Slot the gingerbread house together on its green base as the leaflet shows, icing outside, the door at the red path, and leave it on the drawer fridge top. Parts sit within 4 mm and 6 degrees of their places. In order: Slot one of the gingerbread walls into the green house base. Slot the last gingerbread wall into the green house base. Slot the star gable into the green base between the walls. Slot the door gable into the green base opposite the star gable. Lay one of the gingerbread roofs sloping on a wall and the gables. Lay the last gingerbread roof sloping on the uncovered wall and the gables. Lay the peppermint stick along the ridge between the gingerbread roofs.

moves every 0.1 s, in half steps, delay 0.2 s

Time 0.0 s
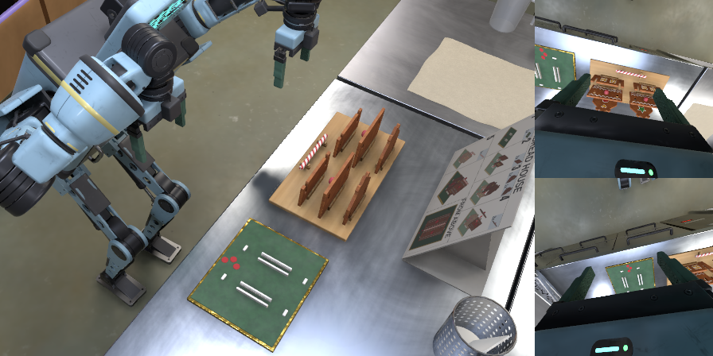C550 R459691426500600499552501585110e406672385 L525687485500600500552500585110e515665554

hold
R500496500 L500496500e506506496
R498484500e498486502 L498484500e513508491
R498468502e496470504 L498468500e508490493
R498456502e494458506 L498454500e498466496
R498448502500500498500e497452508 L498446502500500498500e490454497
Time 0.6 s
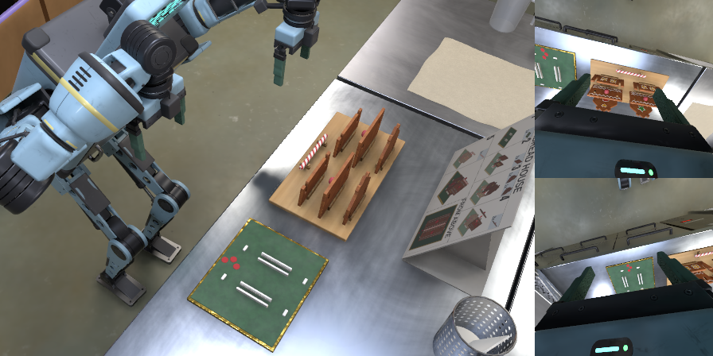C550 R458687427500600499552501585110e405669385 L525683485500600500552500585110e516665553

R500448500e497454508 L500448500e490454497
R500452500e499456508 L500452500e490456497
R500460500e496460506 L500460500e494460500
R500458500e496458506 L500460500e494460500
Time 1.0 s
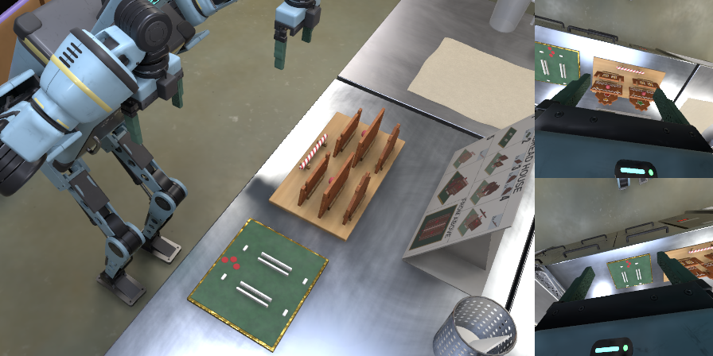C550 R458676427501600499552500585110e404659387 L524672486501600500552500585110e514655552

R500458500e496458506 L500458500e494458500
R500458500e496456506 L500458500e492456501
R500458500e496458506 L500458500e492458501
R500460500e496458504 L500460500e494460498
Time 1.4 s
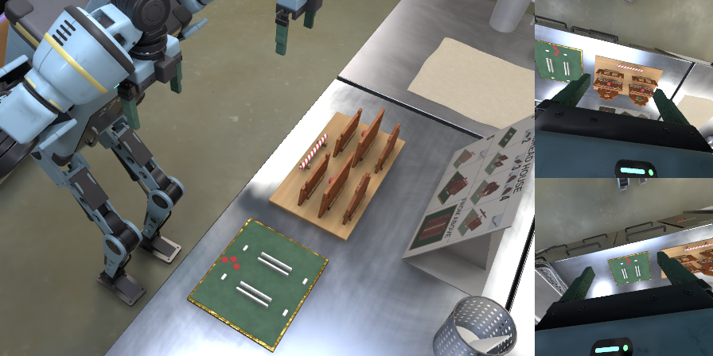C550 R458667427501600499552500585110e403650388 L524663486501600500552500585110e512646552

R502464498e496460504 L502464500e496460500
R502474498e494464500 L502474498e496464504
R504490498500500502500e498480500 L504490498500500502500e500480502
L504502498
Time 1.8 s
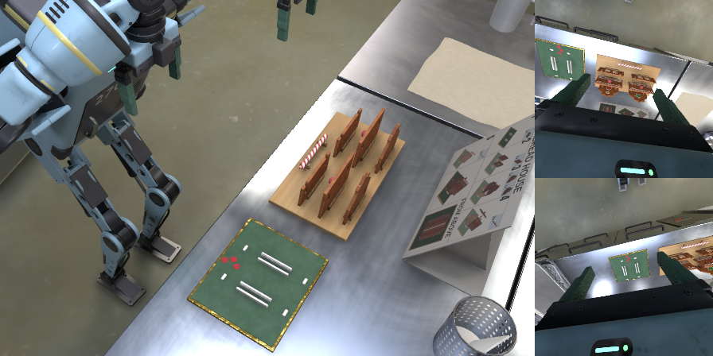C550 R458659427501600499552500585110e403643389 L524656486501600500552500585110e511639552

hold
hold
hold
hold
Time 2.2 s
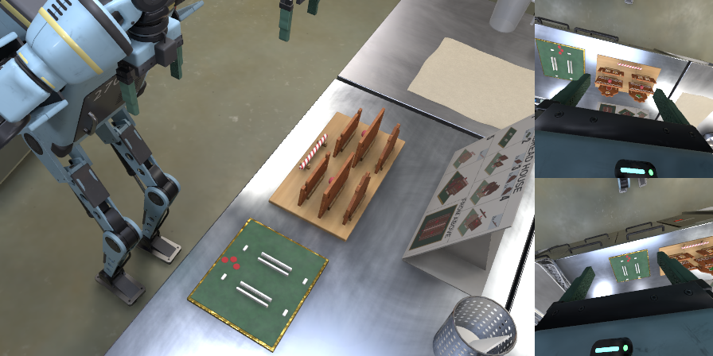C550 R459659426500600499552501585110e403640389 L525656485500600500552500585110e512637552

R500500500 B501498500
B505494500
B510488500
B515481501
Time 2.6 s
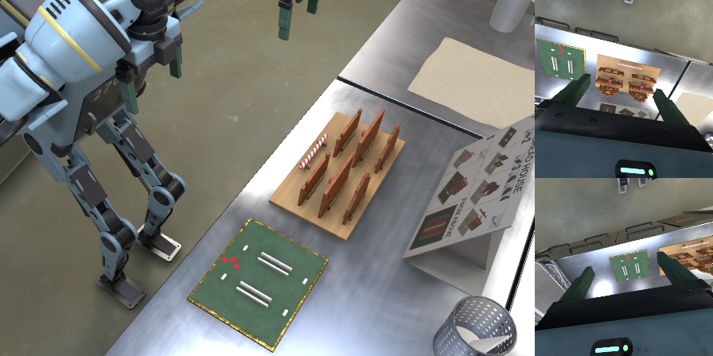C550 R459659426500600499552501585110e403640387 L525655485500600500552500585110e512637551

B520475501
B523471501
B526468501
B527466501
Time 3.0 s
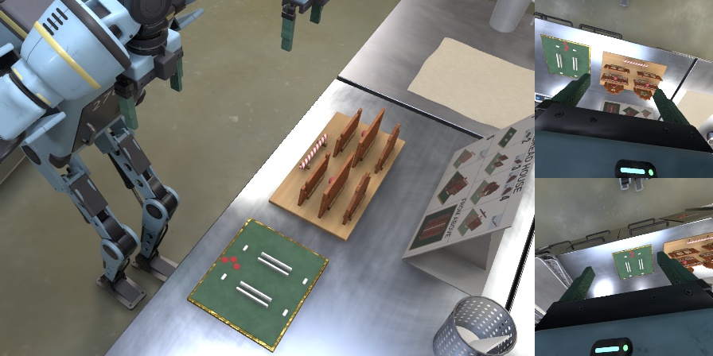C550 R460659413500600499552501585110e405640375 L527656472500600500552500585110e513637539

B528465501
B528465501
B528467501
B525470501
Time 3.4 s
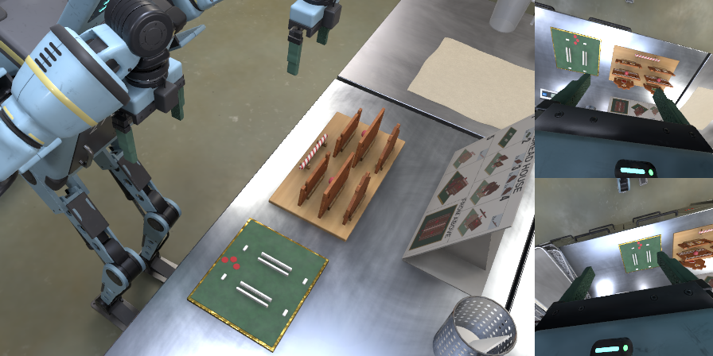C550 R463659394500600499552501586110e408640356 L529656453500600500552500586110e516637520

B522472501
B518477500
B514482500
B509488500
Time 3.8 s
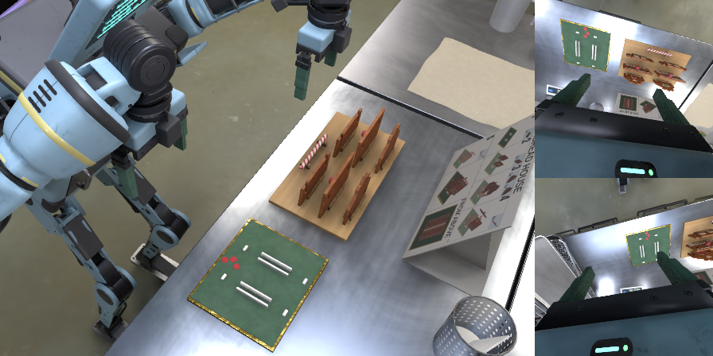C550 R466659380500600499551501586110e410640343 L532656439500600500552500586110e517637508

B504495501
hold
hold
hold
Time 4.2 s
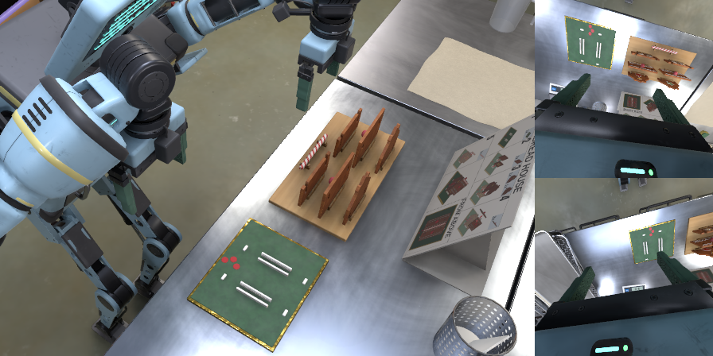C550 R466659374500600499551501586110e411640336 L532656434500600500552500586110e518637501

hold
hold
hold
hold
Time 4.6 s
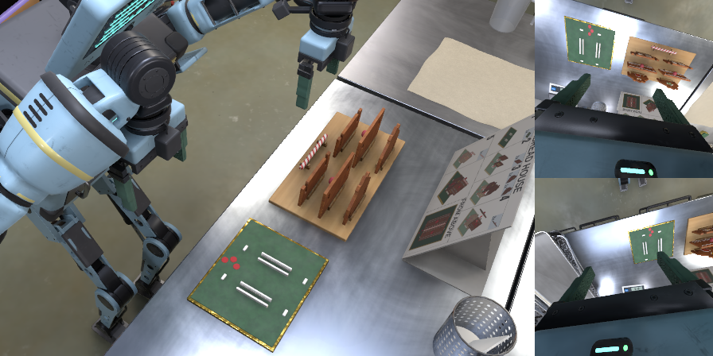C550 R466659375500600499551501586110e411640337 L532656434500600500552500586110e518637501

hold
hold
R498500496 L502506504500508500460
R493500492 L505512510500516500460
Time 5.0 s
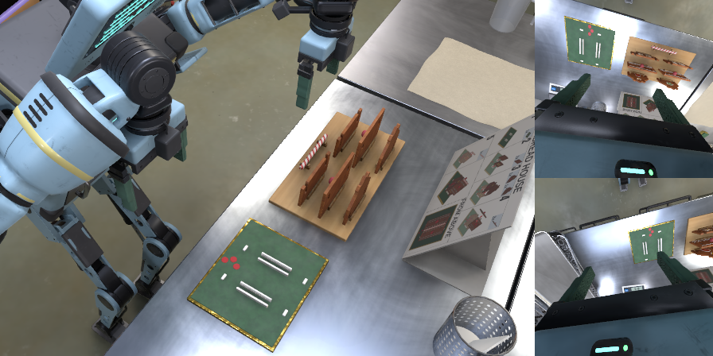C550 R466659375500600499551501586110e411640337 L532655434500600500552500586110e518637501

R491500489 L509520515500526500460
R491500489e484498495 L511526519500534500460e510510527
R491500487e482496497 L512532521500538500460e506506532
R489500487e482498495 L512532521500538500500e508512531
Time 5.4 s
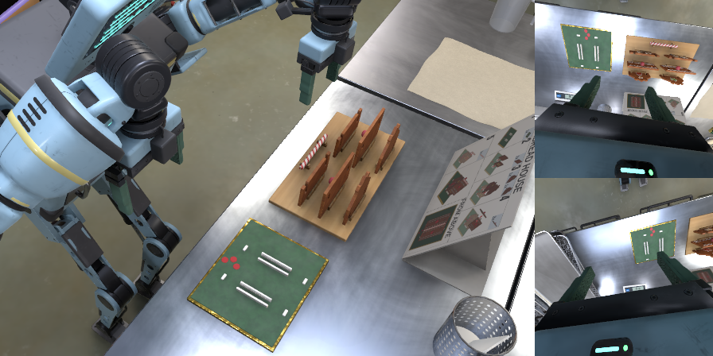C550 R465659373500600499551501586110e409641336 L534660437500600500566500575064e520639505

R487500485e483500493 L512532521500538500500e512520525
R487498483e482498495 L512530521500538500500
R489500483e480500495 L512532521500538502500
R487500483e480500495 L512530521500538500500
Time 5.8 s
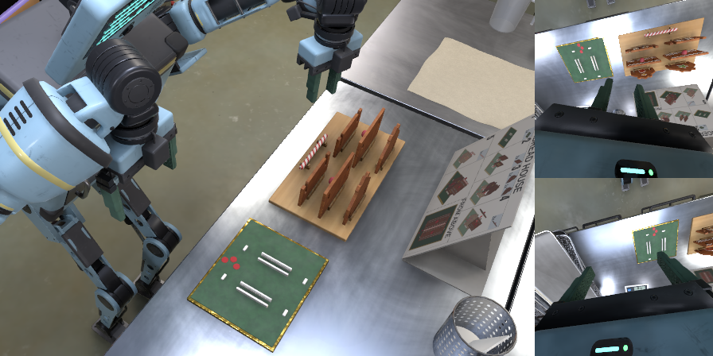C550 R462659370500600499551501586110e406640335 L536666441500600500583500556039e522642510

R487500483e479500493 L512532521500538500500e504510528
R485500481e477500494 L512530521500538500500e502504528
R485500481e478500496 L512530521500538500500e504514526
R484500479e478502496 L512534521500538500500e508522524
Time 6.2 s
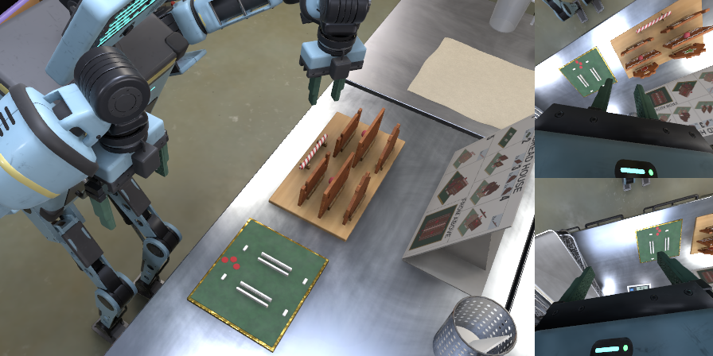C550 R460659366500600499551501586110e401640334 L539672446500600500595500530039e524646515

R486500479e478500496 L512532521500538500500
R485498481e476498496 L512530521500538500500
R485500481e476500498 L512536521500538500500
R485500481e478502498 L512540521500538500500
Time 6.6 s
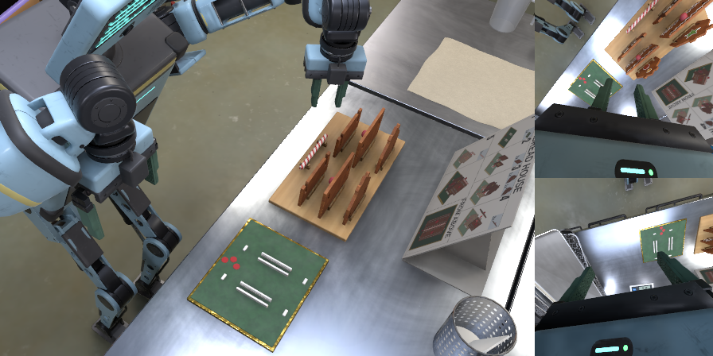C550 R456659361500600499551501586110e395640332 L542680451500600500600500498039e526651522

R484500479e476502498 L512544521500538500500
R484498479e476498498 L512548521500538500500
R487502481e478500498 L512562521500538500500
R487500481e478500500 L511570519500536500500
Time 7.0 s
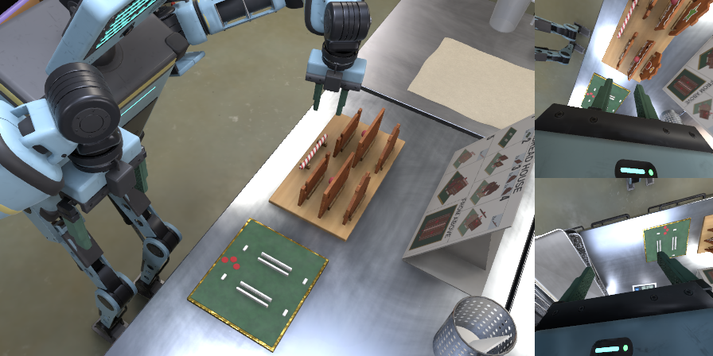C550 R453659358500600499551501586110e391641332 L544688455500600500596500473039e527655526

R487500481e480500499 L509578517500528502500
R487498481e480500499 L505576512500518500500
R487500483e480500499 L502576506500510500500
R487502483e482502499 L500578502
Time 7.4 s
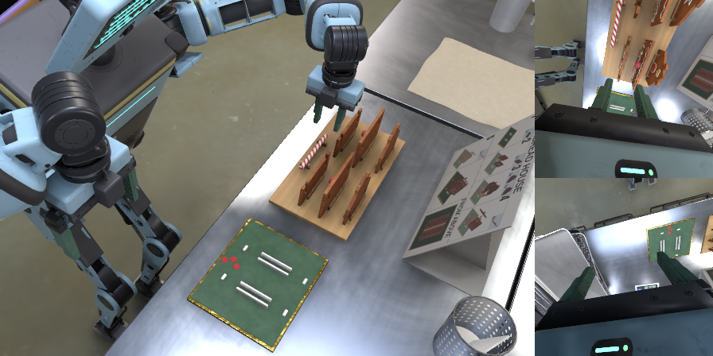C550 R450659354500600499551501586110e387641332 L546703459500600500587500451039e528663532

R489498485e482500501 L500574500
R489500485e484500501 L498576500
R493502490 L498578500e504540506
R496502494 L500570500
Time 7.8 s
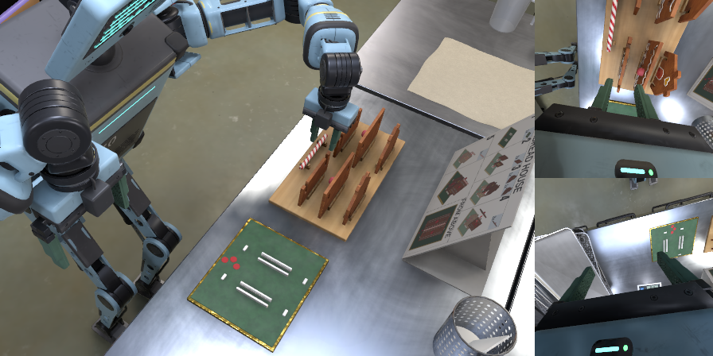C550 R447659350500600499551501586110e383641332 L546720459500600500586500449039e529670534

L500546500
R500500498500500498500
hold
hold
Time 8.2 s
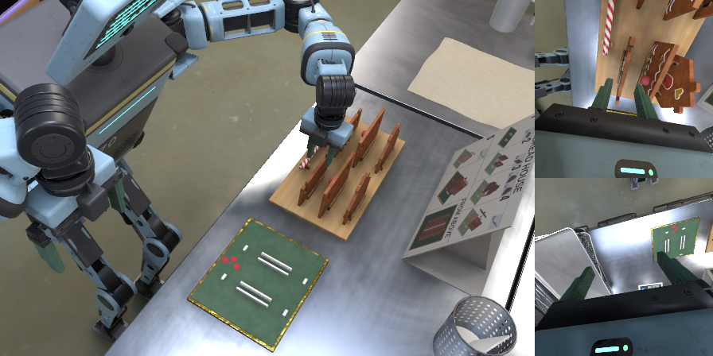C550 R446660349500600499551501586110e381641332 L546732459500600500586500449039e530677534

L500514500
L500528500
L498540500
L498544500
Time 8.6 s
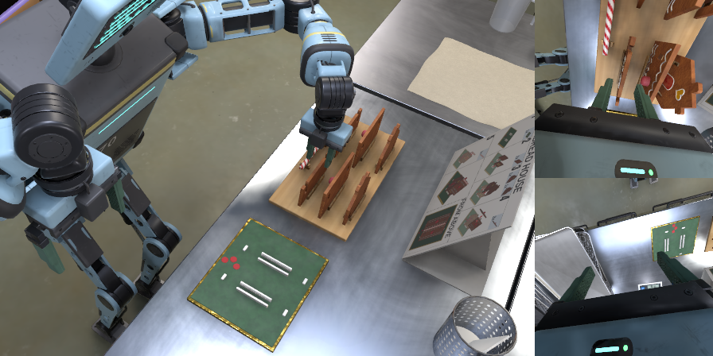C550 R446660349501600499551500586110e381641332 L546734459500600500586500449039e530677534

L498542500
L500536500
L500528500
L500524500
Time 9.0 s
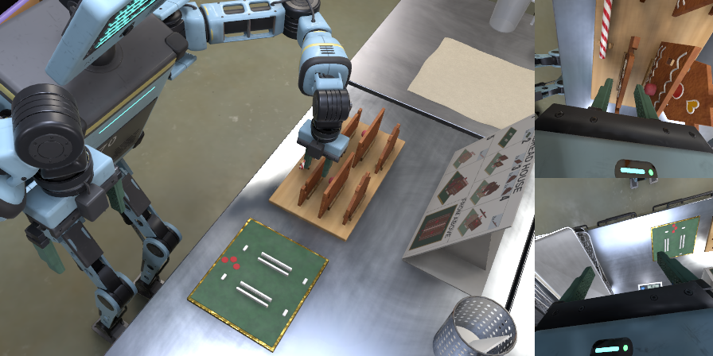C550 R446660349501600499551500586110e381641332 L546743459500600500586500449039e530681534

L500514500
hold
hold
L500500500500500498469
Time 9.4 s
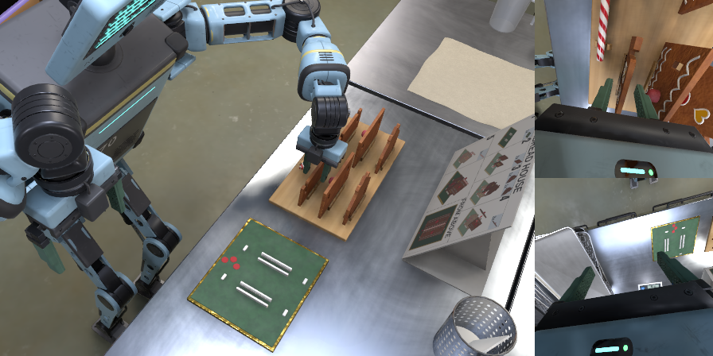C550 R446660349501600499551500586110e381641332 L546747459500600500586500449039e530684534

hold
hold
hold
hold
hold
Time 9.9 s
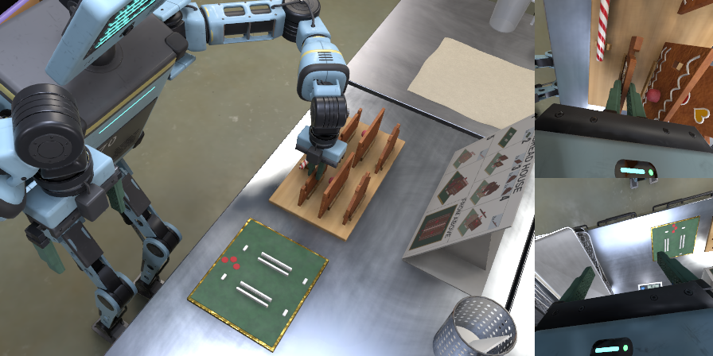C550 R446660349501600499551500586110e381641332 L546747459501600500586499449008e530684534

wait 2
L500488500
L500474500
L498458496
L495452488500494502500e501474492
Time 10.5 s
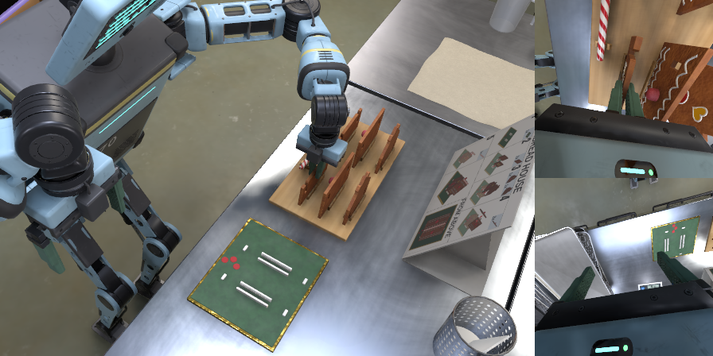C550 R446660349501600499551500586110e381641332 L546745459501600500586499449008e530683534

L486464467500482502500
L474482448500470500500
L469494436500464500500
L469498434500462500500
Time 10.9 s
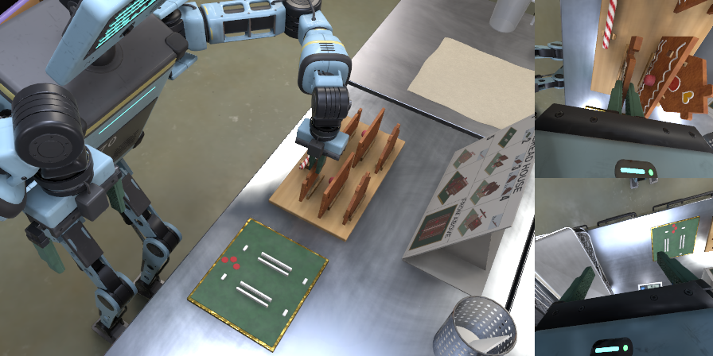C550 R446660349501600499551500586110e381641332 L544738454500600500590500457008e531679532

L469500436500464500500
L469500438500464500500e504490440
L469500436500464500500
L469498436500462500500
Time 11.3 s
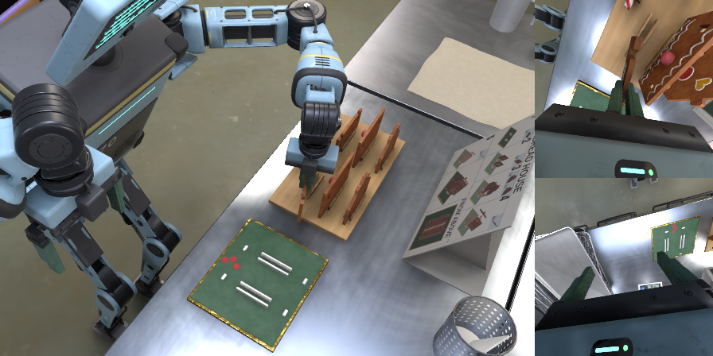C550 R446660349501600499551500586110e381641332 L536737439500600500599500487008e533678515

L467502436500462502500
L469498436500464500500
L471500436500464500500
L469498436500462500500
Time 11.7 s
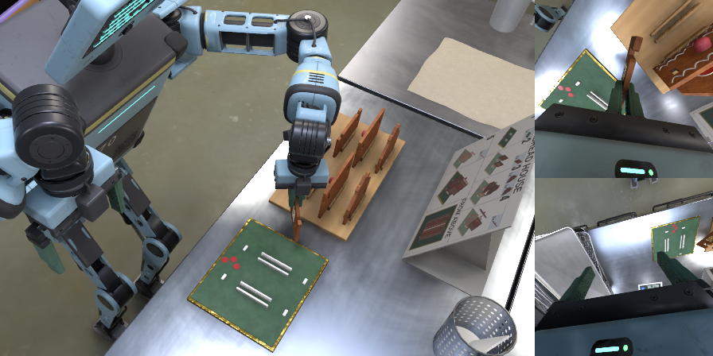C550 R446660349501600499551500586110e381641332 L530737425500600501599500515008e533678501

L469498436500462500500e485492435
L469500436500464500500
L469500436498464500500
L469500436498464500500
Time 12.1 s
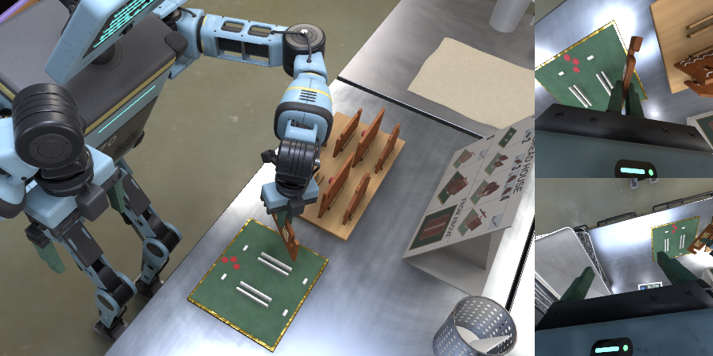C550 R446660349501600499551500586110e381641332 L524737413499600501592500539008e531677491

L471498436500464500500
L469498436500464500500
L469500436500464498500e467496438
L469500436500462498500e463496436
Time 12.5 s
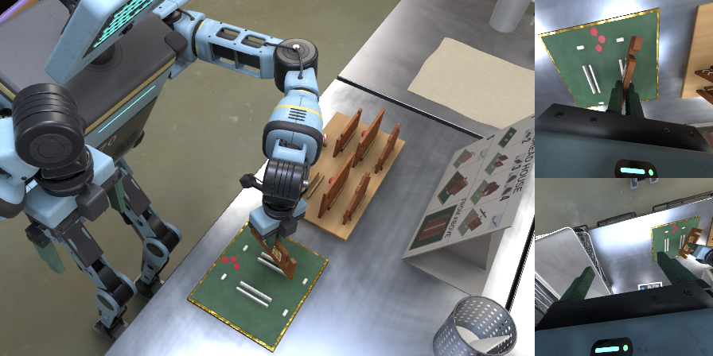C550 R446660349501600499551500586110e381641332 L517737399499600500578501562008e526678477

L471500438500464500500e462500441
L472504440498466500500e462506445
L481520459498478500500e473512462
L490532479500488500500
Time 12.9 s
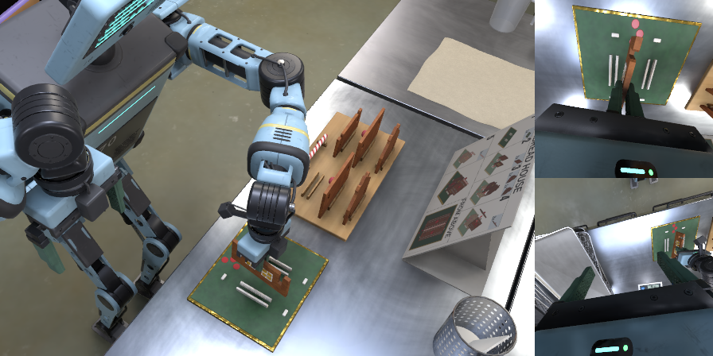C550 R446660349501600499551500586110e381641332 L511737385499600500559500581008e518678463

L498524494
hold
hold
L500498500
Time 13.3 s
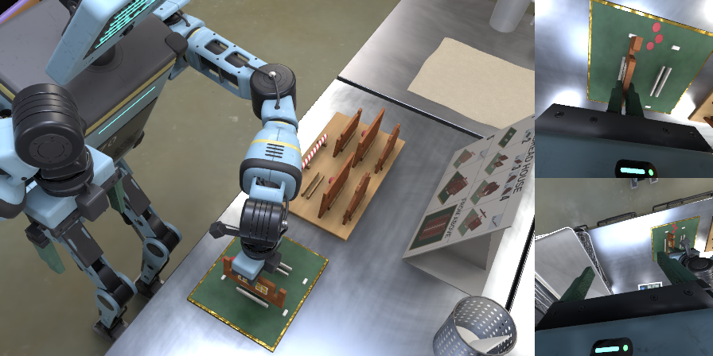C550 R446660349501600499551500586110e381641332 L509742381499600500551500586008e514681457

hold
L502504498
L502508498500500498500
L502510498
L502510498
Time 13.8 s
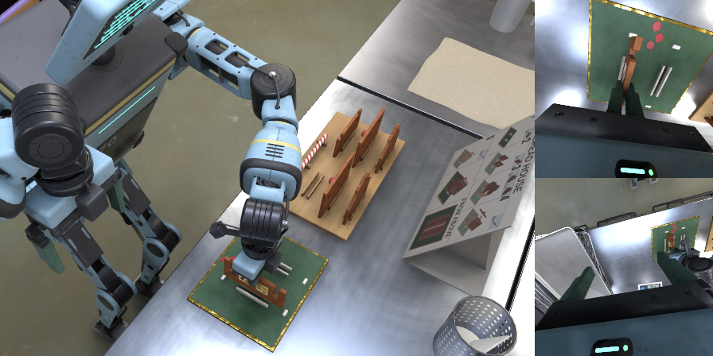C550 R446660349501600499551500586110e381641332 L509743381500600500552500586008e514681457

L502510498
L502510500
L500510500
L500512500
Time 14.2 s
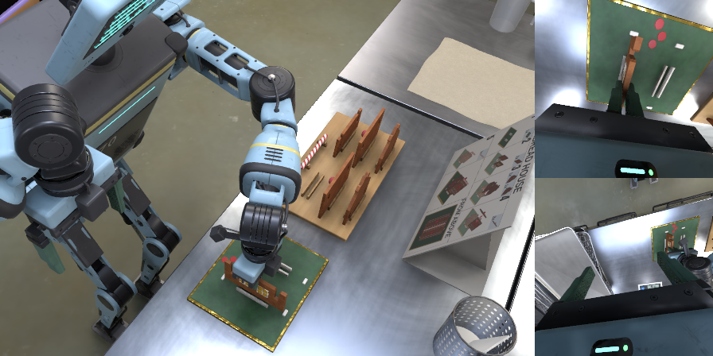C550 R446660349501600499551500586110e381641332 L509745380500600500552500586008e513682457

L500512500
L500510500
hold
hold
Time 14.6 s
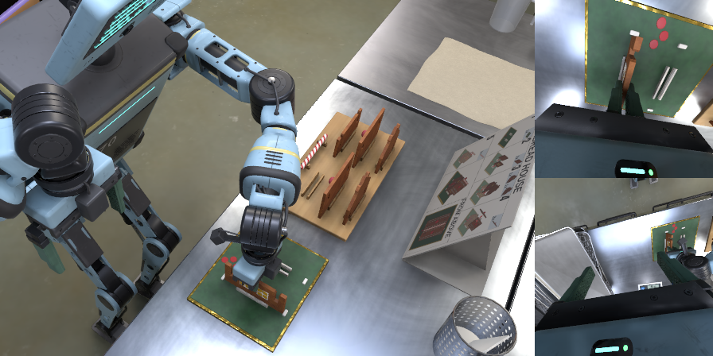C550 R446660349501600499551500586110e381641332 L509747380500600500552500586008e513684457

L500502500500500500530
hold
hold
hold
hold
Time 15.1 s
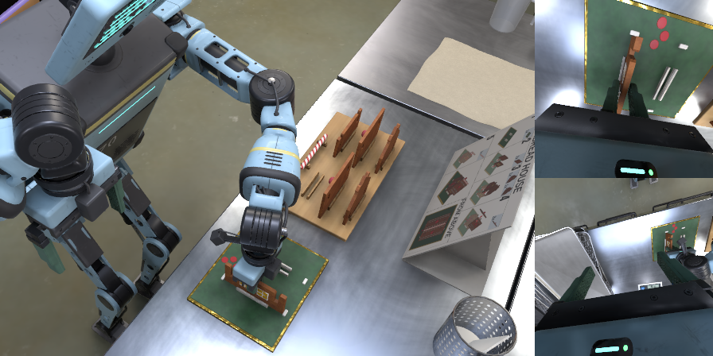C550 R446660349501600499551500586110e381641332 L509748380500600500552500586032e513684457

hold
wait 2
L500478500
L500452502
L507426514500494500500
